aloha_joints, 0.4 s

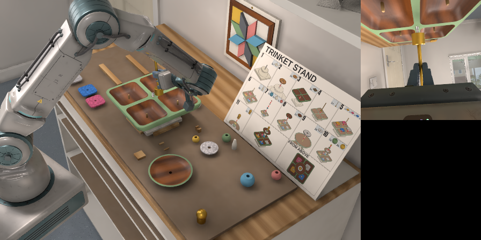R joints 36 35 7 102 58 81 -135, 546 -61 213, 19 89 -41, -97 23 4, 7. Torso joints 564. Base. Camera -283 -844 995, 58 49 -65, 64 -77 0
[0.622, 0.609, 0.121, 1.786, 1.012, 1.418, -2.361, 0.06, 0.564, 0.000, 0.000, 0.000]

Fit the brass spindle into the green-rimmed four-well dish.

[0.622, 0.751, 0.193, 1.694, 1.002, 1.555, -2.454, 0.00, 0.565, 0.000, 0.000, 0.000]
